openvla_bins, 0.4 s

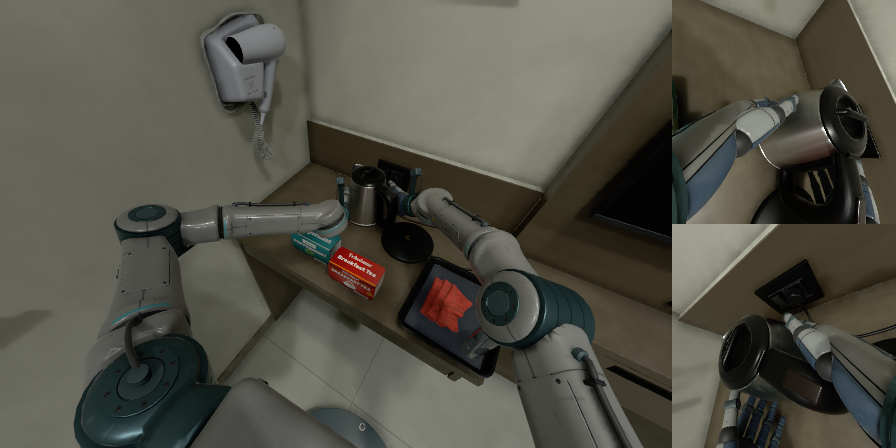R 116 -83 786, -89 -3 46, 46 -20 87, 26, tips 56 104 74, 27 140 92, 5 149 97, -18 143 91, -40 120 81. L 81 -55 776, 82 -9 56, 56 9 -82, 32, tips 69 -87 87, 32 -129 103, 5 -139 108, -21 -131 104, -46 -111 90. Camera 626, 0 -67 -74

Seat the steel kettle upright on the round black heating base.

154 129 125 129 143 141 62 128 128 128 128 128 128 127 130 125 128 128 129 128 128 128 100 126 128 122 129 150 71 128 128 128 129 124 125 129 124 125 128 128 128 128 128 128
